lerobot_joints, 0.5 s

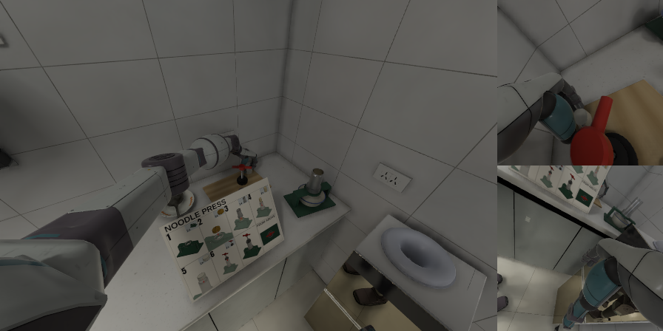R joints -34 12 22 138 48 -73 -42, 244 -300 25, -1 0 -100, 82 58 -1, 119, tips 21 -14 152, 30 130 154, 6 130 154. L joints 73 26 -77 33 97 -41 -35, 929 296 46, 0 0 -100, -87 49 0, 37, tips 22 -29 153, 30 -86 154, 6 -87 154. Torso joints 568. Base. Head 18 38. Camera 110 27 754, 74 25 -62, 31 -95 0
{"right_j1.pos": -33.6, "right_j2.pos": 12.0, "right_j3.pos": 22.5, "right_j4.pos": 137.7, "right_j5.pos": 47.9, "right_j6.pos": -73.1, "right_j7.pos": -42.5, "right_grip.pos": 100, "right_thumb_x.pos": 21.3, "right_thumb_y.pos": -13.6, "right_thumb_z.pos": 151.9, "right_index_x.pos": 29.9, "right_index_y.pos": 129.6, "right_index_z.pos": 153.6, "right_middle_x.pos": 5.8, "right_middle_y.pos": 130.3, "right_middle_z.pos": 154.5, "left_j1.pos": 73.2, "left_j2.pos": 25.5, "left_j3.pos": -76.6, "left_j4.pos": 32.7, "left_j5.pos": 96.9, "left_j6.pos": -40.8, "left_j7.pos": -34.8, "left_grip.pos": 31, "left_thumb_x.pos": 21.6, "left_thumb_y.pos": -28.5, "left_thumb_z.pos": 152.9, "left_index_x.pos": 29.6, "left_index_y.pos": -85.9, "left_index_z.pos": 154.2, "left_middle_x.pos": 6.0, "left_middle_y.pos": -86.8, "left_middle_z.pos": 154.3, "t1.pos": 567.9, "forward.pos": 0.0, "left.pos": 0.0, "turn_left.pos": 0.0, "pan.pos": 18.3, "tilt.pos": 38.4}

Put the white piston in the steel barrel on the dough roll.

{"right_j1.pos": -33.5, "right_j2.pos": 12.1, "right_j3.pos": 22.5, "right_j4.pos": 137.6, "right_j5.pos": 47.9, "right_j6.pos": -73.1, "right_j7.pos": -42.5, "right_grip.pos": 100, "right_thumb_x.pos": 21.2, "right_thumb_y.pos": -13.5, "right_thumb_z.pos": 151.9, "right_index_x.pos": 30.0, "right_index_y.pos": 129.5, "right_index_z.pos": 153.6, "right_middle_x.pos": 5.7, "right_middle_y.pos": 130.2, "right_middle_z.pos": 154.5, "left_j1.pos": 79.7, "left_j2.pos": 32.6, "left_j3.pos": -82.8, "left_j4.pos": 50.7, "left_j5.pos": 91.4, "left_j6.pos": -43.4, "left_j7.pos": -19.2, "left_grip.pos": 19, "left_thumb_x.pos": 22.5, "left_thumb_y.pos": -39.1, "left_thumb_z.pos": 151.1, "left_index_x.pos": 29.7, "left_index_y.pos": -78.8, "left_index_z.pos": 153.5, "left_middle_x.pos": 6.0, "left_middle_y.pos": -82.9, "left_middle_z.pos": 153.5, "t1.pos": 567.9, "forward.pos": 0.0, "left.pos": 0.0, "turn_left.pos": 0.0, "pan.pos": 18.2, "tilt.pos": 38.4}
